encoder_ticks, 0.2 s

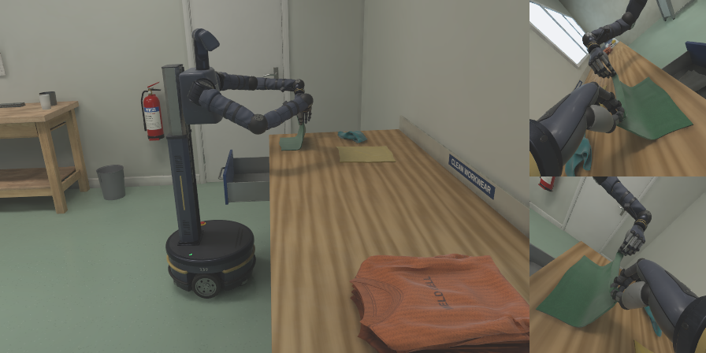R joints 62 24 -56 78 103 -67 -52, 561 13 949, -2 34 -94, -2 94 34, 0, tips 16 43 123, 22 57 126, 4 56 125, -12 50 122, -28 52 109. L joints 72 56 -74 76 135 -73 -79, 554 243 946, 1 -33 -94, -3 94 -33, 0, tips 16 -47 121, 21 -56 124, 4 -55 125, -12 -52 122, -27 -55 110. Torso joints 665. Base. Camera 479 -2319 1490, -5 94 -34, 100 4 -4
2756,2320,1411,2940,3223,1290,1453,0,16,43,123,22,57,126,4,56,125,-12,50,122,-28,52,109,2865,2680,1210,2907,3582,1223,1145,0,16,-47,121,21,-56,124,4,-55,125,-12,-52,122,-27,-55,110,665,0,0,2048

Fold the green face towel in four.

2757,2297,1408,2884,3219,1283,1416,0,17,55,118,21,48,122,4,51,123,-12,51,122,-28,52,109,2861,2648,1207,2858,3568,1216,1125,0,17,-54,118,20,-50,122,4,-52,123,-12,-52,122,-27,-55,110,665,0,0,2048
